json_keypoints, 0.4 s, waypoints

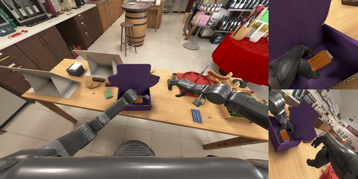R 418 -258 1001, 28 20 -94, 77 53 34, 51, tips 15 14 124, 24 80 126, 6 80 125, -10 40 66, -21 39 60. L 462 1 832, 0 0 -100, -100 5 0, 66, tips 15 -6 125, 23 -87 125, 7 -87 125, -10 -40 66, -22 -39 59. Base. Head 0 52. Camera 67 -3 1463, 62 0 -78, 0 -100 0
{"right": {"points": [384.5, -282.5, 1113.7, 390.6, -277.4, 988.7, 445.6, -239.3, 1013.3], "thumb": [15.2, 13.7, 124.4], "index": [23.5, 79.8, 125.6], "middle": [6.2, 80.0, 125.5], "ring": [-9.9, 40.2, 65.9], "little": [-21.1, 38.7, 59.9]}, "left": {"points": [462.4, 0.4, 951.6, 419.0, 3.2, 831.7, 505.1, -1.5, 831.5], "thumb": [14.8, -6.1, 124.6], "index": [23.4, -87.1, 125.3], "middle": [6.7, -87.4, 125.4], "ring": [-9.7, -40.3, 65.7], "little": [-21.8, -39.4, 58.5]}, "base": [0.0, 0.0, 0.000], "head": [0.000, 0.900]}

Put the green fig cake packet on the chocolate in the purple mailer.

{"right": {"points": [384.4, -282.6, 1113.7, 390.4, -277.6, 988.7, 445.7, -239.2, 1013.4], "thumb": [15.3, 13.0, 124.4], "index": [23.5, 79.9, 125.6], "middle": [6.2, 80.1, 125.5], "ring": [-9.9, 40.2, 65.8], "little": [-20.8, 38.6, 59.9]}, "left": {"points": [458.8, 0.5, 1042.1, 415.6, 2.8, 922.1, 501.9, -1.1, 922.1], "thumb": [14.9, -6.0, 124.6], "index": [23.4, -87.4, 125.3], "middle": [6.6, -87.6, 125.4], "ring": [-9.7, -40.3, 66.0], "little": [-20.8, -39.5, 59.4]}}
